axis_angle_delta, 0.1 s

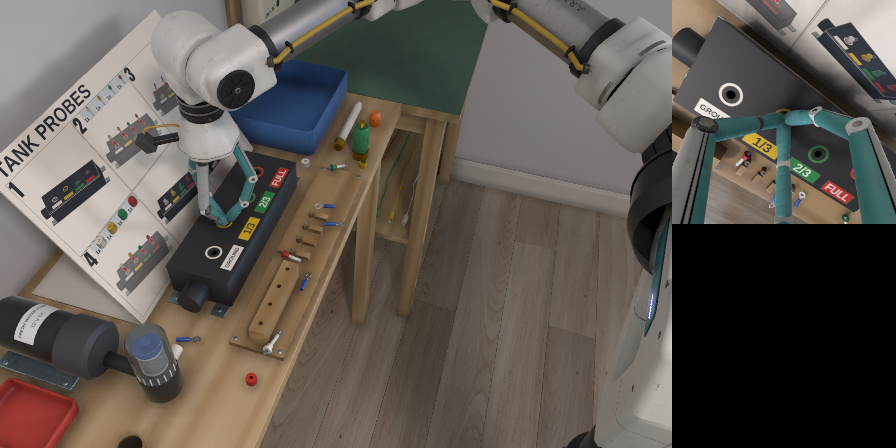R 635 -94 72, 0 0 -100, 27 -96 0, 0, tips 0 -5 198, 6 3 199, -6 3 199. Base. Camera 204 397 741, 29 -61 -73, -90 -44 1

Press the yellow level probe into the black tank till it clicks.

position: 0.0 0.1 0.2; rotation: 0.95 -0.29 0.13 0.1; gripper: 0.9; thumb: 0.0 1.0 -0.4; index: -1.8 -1.0 -0.8; middle: 1.8 -1.0 -0.8
